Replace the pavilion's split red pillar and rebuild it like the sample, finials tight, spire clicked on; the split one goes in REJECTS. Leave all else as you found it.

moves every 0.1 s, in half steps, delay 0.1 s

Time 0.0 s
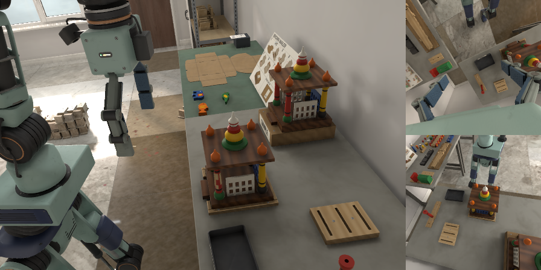C534 R463571363500600500507500600138e388513408

hold
B504498500
B516493500
B530487500
B542482500
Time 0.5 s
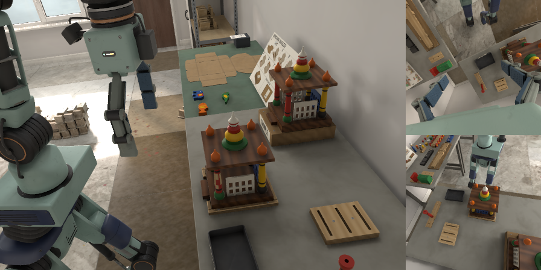C534 R467571361500600500507500600138e391513407

B548479499
B550478499
B544480500
B534485500
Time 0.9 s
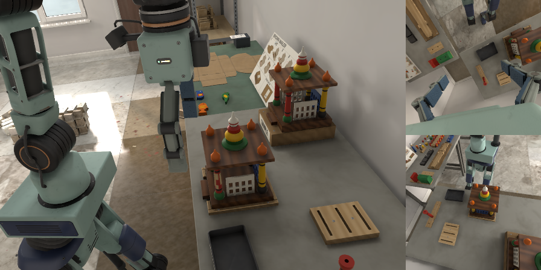C534 R487571350500600500507500600138e410513397

B520491500
hold
hold
hold
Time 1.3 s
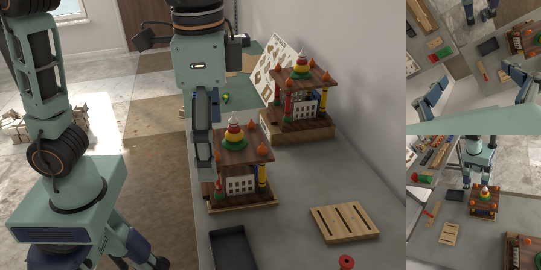C534 R495571346499600500507500600138e420513391

hold
hold
hold
hold
R500510516500512500460
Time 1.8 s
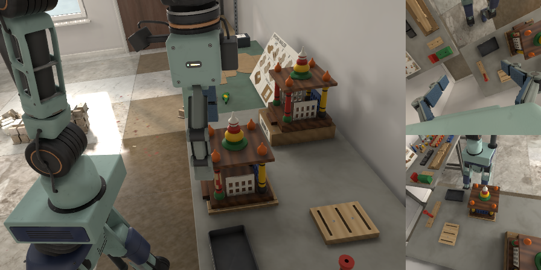C534 R494571346500600500507500600138e419513392

R499520535500528500460
R497536565500550500460
R499550589500568500460
R499560605500580500460
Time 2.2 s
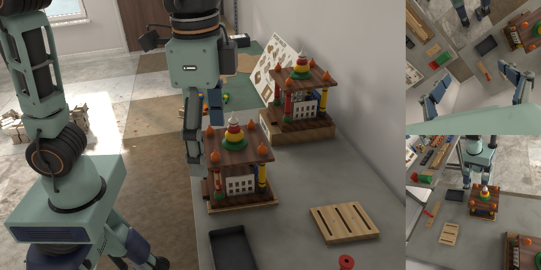C534 R494576354500600500528500596120e415512393

R500562609500586500460
R498562611502588500460
R500560609502586500471
R500562611502588500500
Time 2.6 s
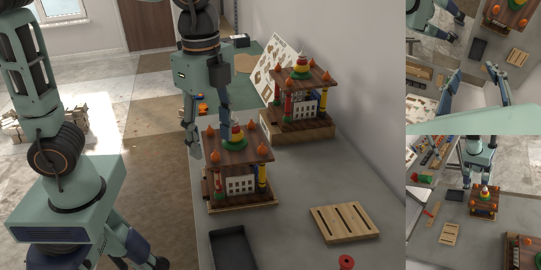C534 R494589377499600499579501561063e408511396

R500564611502588498500
R498562609502588498500
R498562609502588500500
R500562609502586500500
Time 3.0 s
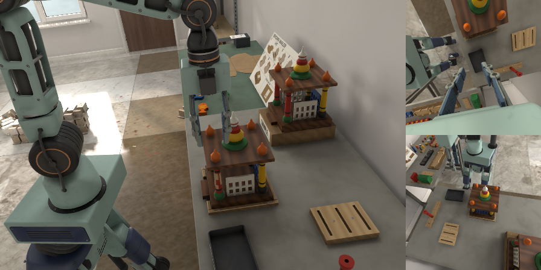C534 R493603402500600499600500500049e408511398

R500564609502586500500
R500574593502588500500
R501582573502586498500
R500570542502566498500
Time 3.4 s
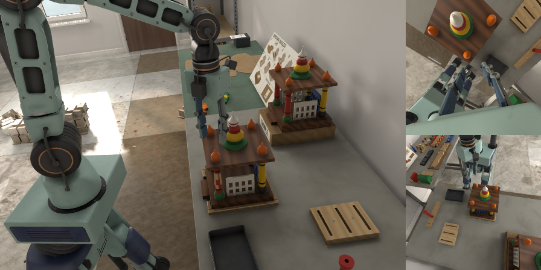C534 R493618424499600499580500439049e416512402

R500548516502542500500
R502524502502520500500
R502508498502506498500
hold
